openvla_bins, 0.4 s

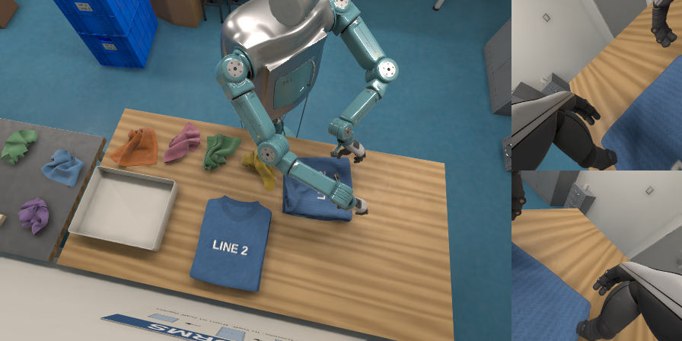R 380 156 1123, -7 35 93, 98 18 0, 60, tips 15 9 124, 22 84 125, 4 84 125. L 403 -53 1206, -7 36 93, -98 -19 0, 59, tips 15 -10 125, 21 -84 125, 4 -84 125. Base. Camera 1982, -1 -37 -93

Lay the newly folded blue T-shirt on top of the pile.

142 138 150 129 127 127 160 128 128 128 128 128 128 128 128 128 141 139 150 129 127 128 159 128 128 128 128 128 128 128 128 128 128 128 128
